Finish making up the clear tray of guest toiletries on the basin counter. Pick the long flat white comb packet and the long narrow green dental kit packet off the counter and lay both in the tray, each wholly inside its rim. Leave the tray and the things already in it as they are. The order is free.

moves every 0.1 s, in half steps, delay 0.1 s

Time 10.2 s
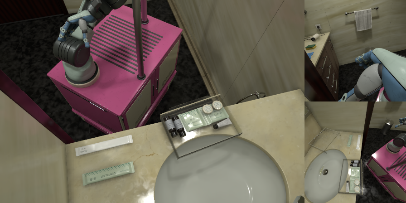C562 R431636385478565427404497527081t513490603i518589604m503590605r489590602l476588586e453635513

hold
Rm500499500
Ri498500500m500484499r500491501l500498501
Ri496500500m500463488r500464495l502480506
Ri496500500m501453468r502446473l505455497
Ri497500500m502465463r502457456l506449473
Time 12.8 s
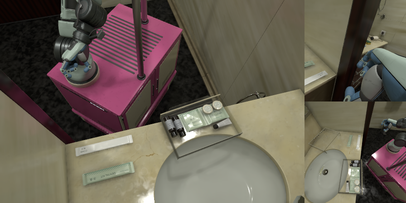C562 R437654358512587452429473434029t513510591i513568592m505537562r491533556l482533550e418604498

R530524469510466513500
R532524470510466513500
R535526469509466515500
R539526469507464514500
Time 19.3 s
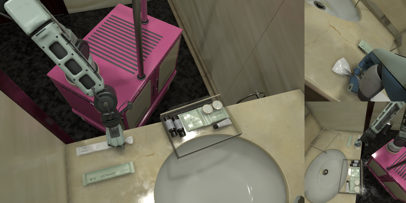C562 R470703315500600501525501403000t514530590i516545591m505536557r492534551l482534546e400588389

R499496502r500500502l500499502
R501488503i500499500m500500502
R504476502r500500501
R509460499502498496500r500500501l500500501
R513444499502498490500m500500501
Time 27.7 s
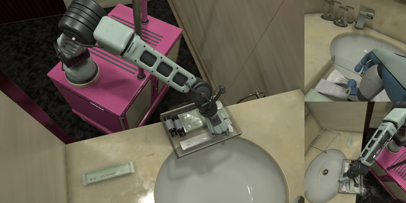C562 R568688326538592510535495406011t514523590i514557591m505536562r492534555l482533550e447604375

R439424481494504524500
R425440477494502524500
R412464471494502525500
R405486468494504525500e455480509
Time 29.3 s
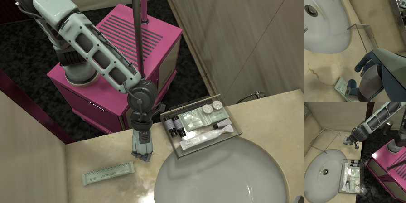C562 R486676297467594491528501404011t514523590i514557591m505536562r492534555l482533550e418589388

R397506467492504525500
R405504468492504523500
R420504475496502520500
R442502482496500514500
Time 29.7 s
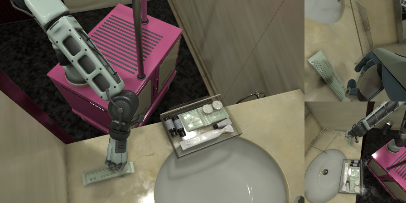C562 R464678290451586488526501403011t514523590i514557591m505536562r492534555l482533550e415588389

R473500493497500507500
R494498499
hold
hold
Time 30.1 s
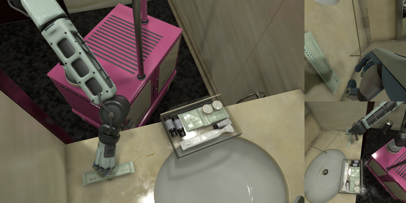C562 R458678288447584487526501403011t514523590i514557591m505536562r492534555l482533550e414588389

hold
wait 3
R502522496t499492501i499506500
R504548491500502500500t498487501i498513500
R504564486e508522451
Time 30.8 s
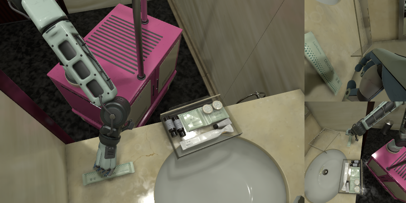C562 R458683287447584487525501403020t514516591i514562592m505536562r492534555l482533550e415590386

R502568486t499493500e508524451
R500564489
R502558496
R500544500
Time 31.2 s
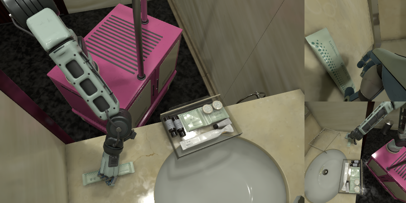C562 R459698284447584487525501403031t513510591i513569592m505536562r492534555l482533550e418595376

R499532502
R501522503
R501514503
R499506502
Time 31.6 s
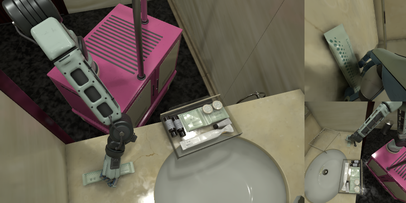C562 R459703284447584487525501403031t512509591i513570591m505536562r492534555l482533550e419596374

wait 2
R499504502t502507499i501492500
R499500502t502511499i501488500
R499498502
Rt502509500i502488500
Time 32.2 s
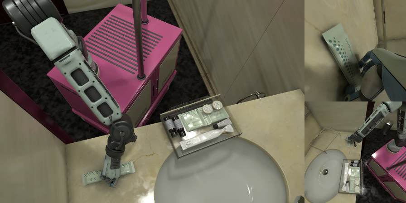C562 R459702284447584487525501403020t513517590i514563591m505536562r492534555l482533550e419596374

R498496504i501490500
Rt501504500i501495500
Rt500505500i500496500
Rt499497499
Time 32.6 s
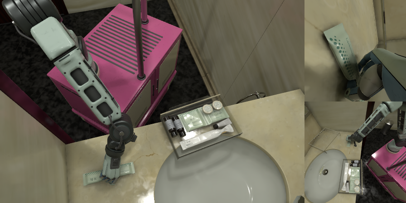C562 R459702284447584487525501403009t515523591i515554592m505536562r492534555l482533550e419596374

Rt500498499i501496499m500500498r500500498l500500499
Rt500499499i501496499m500500497l500500498
R499496502r500500497
Ri500497500m500500498l500500498
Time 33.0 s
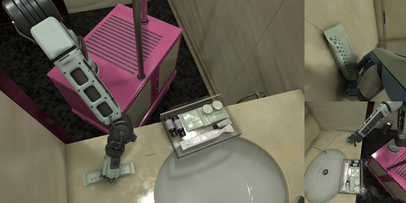C562 R459702284447584487525501403009t514522590i515550591m506536560r492534554l482533548e419596374

Rt500502500m500500498
Rr500501499
Rt500502500i500497499
hold
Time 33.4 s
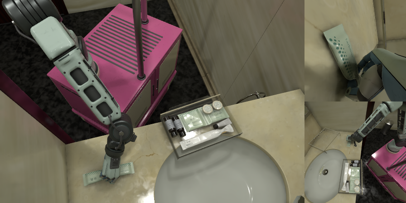C562 R459702284447584487525501403006t514524590i515548591m506536558r492535552l482533547e419596374

Rt500502499r500500499
Ri500497499
hold
Rt500501500
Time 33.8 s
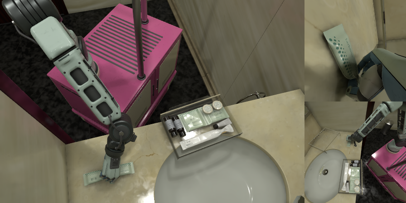C562 R459702284447584487525501403003t514525590i516546591m506536558r492535551l482533547e419596374

hold
Ri500499500
Rm500500501r500500501
Rl500500501
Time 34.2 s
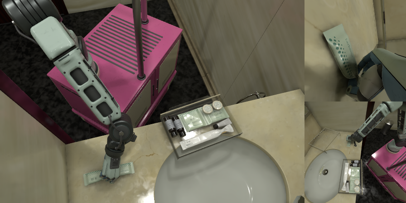C562 R459702284447584487525501403003t515526590i516546591m506536558r492534551l482533547e419596374

Rm500500502r500500502
Ri500499500
R499490502l500500501
R501480503m500500501r500500501
R507466503498500499500
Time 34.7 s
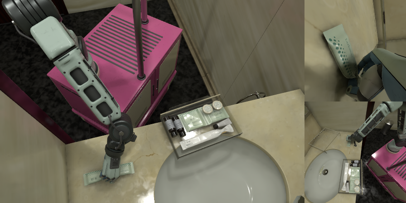C562 R459701284447584487525501403003t515526590i516546592m506536559r492534553l482533548e418595375

R513454505496500498500
R522436509493500497500m500501501
R529420513488500497500l500500501
R537412516486500496500r500499501
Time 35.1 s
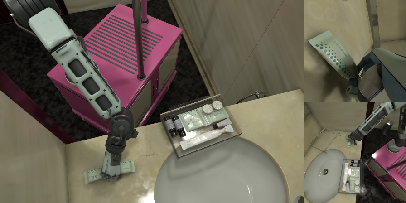C562 R462690285448584484525497403003t515526590i516546592m506536560r492534553l482533548e418592382

R546416520486498496500
R561428526486498496500
R576444530486498496500
R586466532486500496500
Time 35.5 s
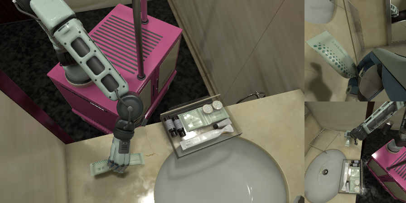C562 R474674289451583475526486404003t515526590i516546592m506537561r492533554l482533549e420589389

R594484535486500496500
R599494538486498496500
R599500538488498497500
R595502536490500498500
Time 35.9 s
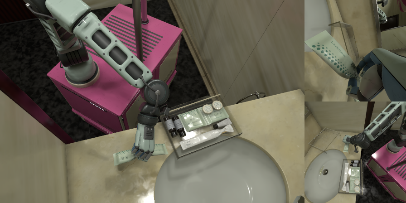C562 R494670297453582466526476406003t515526590i516546592m506537561r492533554l482533549e429592386

R594506535494500498500
R594508535496498498500
R594508535
R592508535
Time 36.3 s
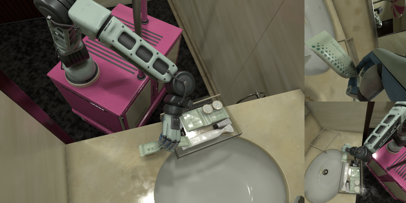C562 R515672304454581462526472408003t515526590i516546592m506537561r492533554l482533549e441598382

R592510535
R592510535
R590508534500498500500
R581508530
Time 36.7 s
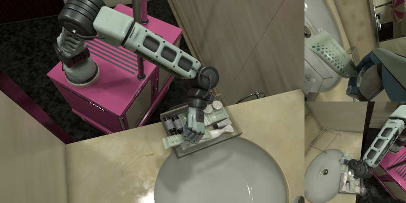C562 R535674311454581462527472408003t515526590i516546592m506537561r492533554l482533549e455607379

R565506526
R539502516500500500500e529524493
R517500507
hold
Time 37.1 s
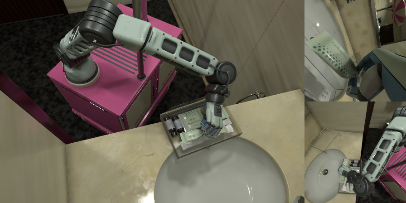C562 R548676315454581463527472408003t515526590i516546592m506537561r492533554l482533549e462612378

hold
hold
hold
hold
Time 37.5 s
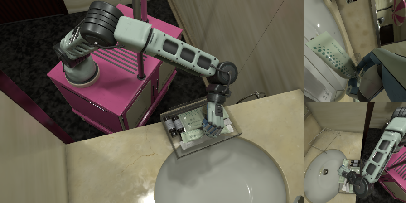C562 R548676315454581462527472408003t515526590i516546592m506537561r492533554l482533549e462612378

R495496502
hold
hold
hold
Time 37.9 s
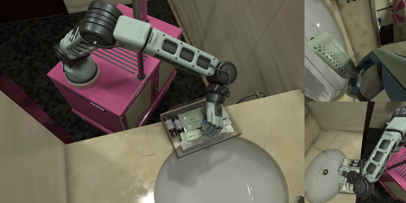C562 R547676315454581462527472408003t515526590i516546592m506537561r492533554l482533549e462612378

hold
R499498502
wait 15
R499520502502492501500
R498544499504484502500
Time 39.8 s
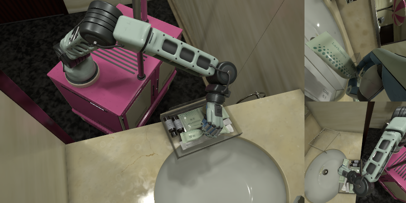C562 R547679315456581461531474409003t515526590i516546592m506537561r492533554l482533549e462612378

R498556499504482502500
R499554502502482501500
R499548502502484501500
R500538500503490499500
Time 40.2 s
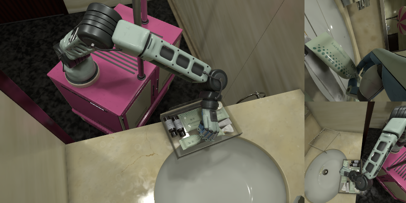C562 R547690315459581458541475412003t515526590i516546592m506537561r492533554l482533549e461612376

R500528500
R499522502500498500500
R498510504
hold
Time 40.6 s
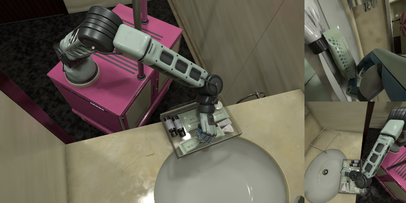C562 R547695315460581458543476413003t515526590i516546592m506537561r492533554l482533549e461613374

R499496502
hold
hold
hold
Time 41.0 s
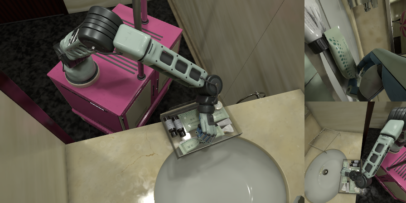C562 R547695315460582458543476413003t515526590i516546592m506537561r492533554l482533549e461613374

hold
hold
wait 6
Rt500499500i500501500
Rt500497500i499507500m500500501r500500501
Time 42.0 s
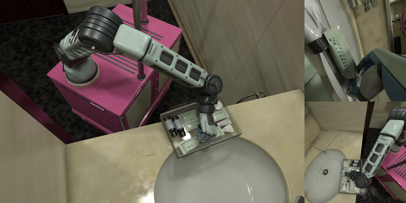C562 R547695315460582458543476413003t515526590i516546592m506537561r492533554l482533549e461613374

Rt500494501i499511500l501500501
Ri499511500
Rt499497500i499507500
hold
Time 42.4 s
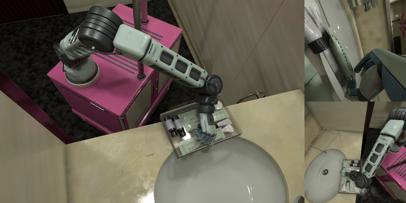C562 R547695315460582458543476413014t514520591i514557592m506537562r492533555l482533550e461613374

hold
hold
R499486502
R499468502
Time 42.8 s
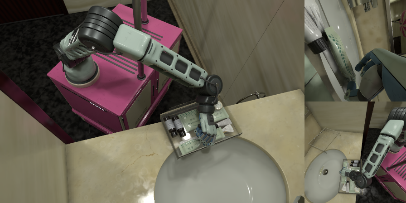C562 R547695315460581458543476413016t514520590i514559592m506537562r492533555l483533550e461613375

R490446509497500497500
R479430519494502493500
R468420525492502492500
R458416528491502490500e445450537
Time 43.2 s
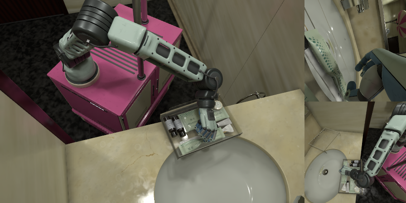C562 R544683317463582456542472414016t514520590i514559592m506537562r492533555l483533550e454606380

R443422528489502489500
R428432526489504489500
R417446526489504489500
R408458522489502489500
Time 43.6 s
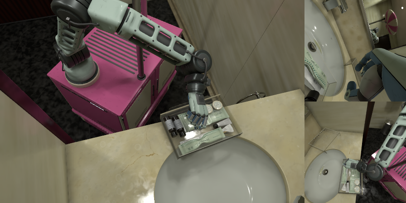C562 R531667322469581450537462415016t514520590i514559592m506537562r492533555l483533550e439594391

R404464520489502489500
R404466520491504490500
R414468518491504490500
R430474516492502492500
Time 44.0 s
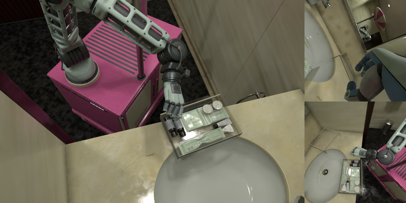C562 R509659326475579444532452418016t514520590i514559592m506537562r492533555l483533550e424585406

R457484510
R483492504
R499498502500500500500
hold
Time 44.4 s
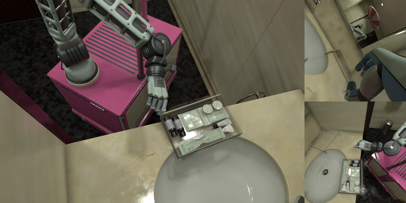C562 R503657327476578443531450419016t514520590i514559592m506537562r492533555l483533550e419583411

hold
hold
hold
R499498502
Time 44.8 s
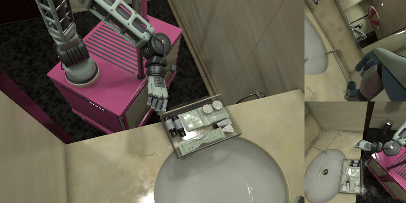C562 R503657327476578443531450419016t514520590i514559592m506537562r492533555l483533550e419583411

hold
hold
hold
hold
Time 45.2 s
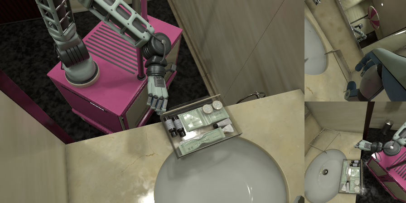C562 R503657327476578443531450419016t514520590i514559592m506537562r492533555l483533550e419583411

done
